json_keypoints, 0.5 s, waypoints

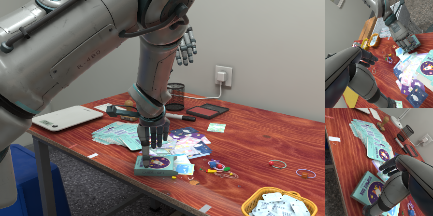R 463 87 746, 0 0 -100, 53 85 0, 92, tips 15 -6 122, 21 100 120, 4 101 123, -12 102 120, -28 99 100. L 637 228 959, 18 -2 -98, 28 96 3, 93, tips 15 10 122, 21 -104 119, 4 -105 123, -12 -105 119, -28 -102 98. Camera 101 -630 1139, 47 83 -32, 87 -49 -1
{"right": {"points": [463.1, 86.1, 866.5, 433.4, 39.2, 746.3, 492.4, 134.1, 746.6], "thumb": [15.1, -6.1, 121.8], "index": [21.4, 100.2, 120.1], "middle": [3.6, 100.9, 123.2], "ring": [-12.5, 101.9, 119.9], "little": [-28.1, 99.2, 99.7]}, "left": {"points": [615.5, 231.4, 1076.8, 652.8, 282.7, 960.3, 621.1, 174.2, 957.3], "thumb": [15.2, 9.7, 121.9], "index": [21.0, -103.9, 118.8], "middle": [4.2, -104.7, 123.0], "ring": [-12.5, -105.3, 119.1], "little": [-28.5, -101.7, 98.3]}}

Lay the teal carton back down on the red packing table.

{"right": {"points": [463.0, 86.2, 923.6, 433.1, 39.2, 803.5, 492.1, 134.2, 803.7], "thumb": [15.1, -6.0, 121.8], "index": [21.4, 100.0, 119.9], "middle": [3.7, 101.9, 123.1], "ring": [-12.4, 101.3, 120.0], "little": [-28.1, 98.1, 100.3]}, "left": {"points": [615.7, 230.9, 1076.9, 652.7, 282.5, 960.4, 621.1, 174.0, 957.3], "thumb": [16.2, 9.3, 121.8], "index": [20.9, -103.7, 119.2], "middle": [4.3, -105.5, 122.9], "ring": [-13.0, -105.5, 119.1], "little": [-28.0, -101.8, 98.5]}}
